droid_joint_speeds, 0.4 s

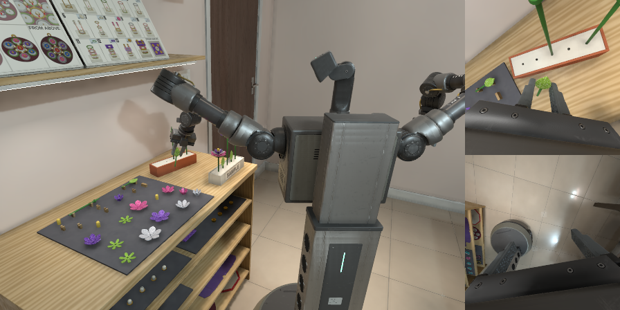R joints -5 128 3 117 -68 32 127, 361 -520 184, 0 0 -100, 0 -100 0, 110. L joints -8 121 -7 120 -63 -8 -38, 391 623 115, 23 38 -89, 32 -90 -30, 29. Torso joints 601. Base. Camera -932 370 654, 92 -1 -38, -1 -100 1

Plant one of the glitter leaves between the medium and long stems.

[0.00, 0.00, 0.00, 0.00, 0.00, 0.00, 0.00, 0.00, -0.30, 0.03, 0.28, 0.15, 0.11, -0.55, 0.76, 0.76, 0.000, 0.000, 0.000, 0.000]
